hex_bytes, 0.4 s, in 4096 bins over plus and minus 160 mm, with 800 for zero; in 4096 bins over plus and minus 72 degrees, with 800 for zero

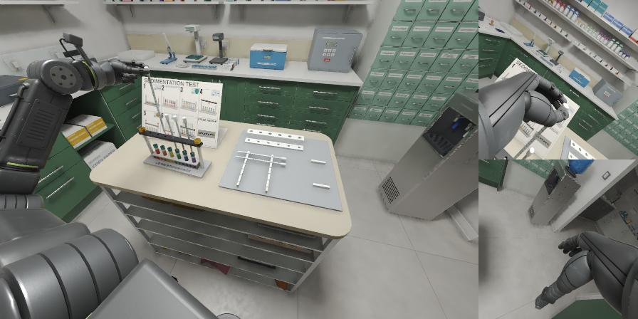R 480 283 49, 0 100 0, 87 0 50, 81, tips 13 -10 103, 18 89 104, 3 90 105, -11 90 102, -24 88 86. L -278 147 556, 88 24 42, 43 0 -90, 7, tips 13 -29 104, 20 -49 105, 6 -49 106, -8 -34 49, -17 -32 45. Base. Head 31 42. Camera 1395, 0 67 74, 100 0 0

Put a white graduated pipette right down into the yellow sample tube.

8008008008008008000008008008008008008008008008008008008008008008007807B37F980A821804FFF800800800800800800800800800800800800800800800800800800800800
